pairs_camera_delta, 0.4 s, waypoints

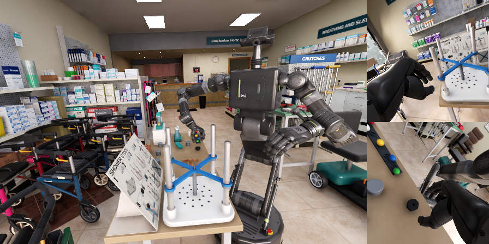R 108 137 1236, 5 96 26, 86 -18 49, 54, tips 15 12 124, 23 81 125, 6 82 126, -10 40 66, -22 39 60. L 325 109 618, -51 78 35, 81 30 51, 11, tips 15 -34 125, 21 -60 125, 4 -60 125, -12 -61 122, -28 -63 110. Base. Camera 552, -4 -96 -26

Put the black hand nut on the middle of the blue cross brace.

R: position x=+5 y=+29 z=+27 rotation rx=-0.3 ry=-4.7 rz=-1.2 grip=-1 thumb thumb_x=+0 thumb_y=-1 thumb_z=+0 middle middle_x=+0 middle_y=+0 middle_z=+0 ring ring_x=+0 ring_y=+0 ring_z=-1 little little_x=+0 little_y=+0 little_z=-1 | L: position x=+0 y=+0 z=+0 rotation rx=+0.0 ry=+0.0 rz=+0.0 grip=+1 thumb thumb_x=+0 thumb_y=+1 thumb_z=+0 index index_x=+0 index_y=+0 index_z=+0 middle middle_x=+0 middle_y=+0 middle_z=+0 ring ring_x=+0 ring_y=-1 ring_z=+0 little little_x=+0 little_y=+0 little_z=+0 | base forward=+0 left=+0 turn_left=+0.0
